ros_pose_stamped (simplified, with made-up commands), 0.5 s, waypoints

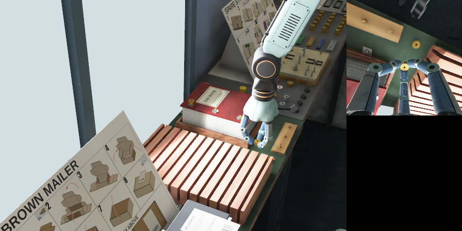R 313 134 51, 0 0 -100, -12 99 0, 15, tips 0 -15 146, 14 8 146, -13 7 146. Base. Camera -257 1131 894, 55 -62 -56, -74 -67 0
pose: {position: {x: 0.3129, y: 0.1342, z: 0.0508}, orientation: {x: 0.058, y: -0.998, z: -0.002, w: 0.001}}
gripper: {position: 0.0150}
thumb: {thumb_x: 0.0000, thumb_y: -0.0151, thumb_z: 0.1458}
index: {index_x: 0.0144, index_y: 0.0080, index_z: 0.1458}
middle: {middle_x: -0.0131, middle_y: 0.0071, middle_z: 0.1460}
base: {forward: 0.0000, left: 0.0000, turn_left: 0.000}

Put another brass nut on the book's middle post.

pose: {position: {x: 0.3260, y: 0.1345, z: 0.1276}, orientation: {x: 0.123, y: -0.992, z: -0.003, w: 0.003}}
gripper: {position: 0.0001}
thumb: {thumb_x: 0.0000, thumb_y: -0.0073, thumb_z: 0.1422}
index: {index_x: 0.0040, index_y: 0.0025, index_z: 0.1403}
middle: {middle_x: -0.0033, middle_y: 0.0014, middle_z: 0.1406}
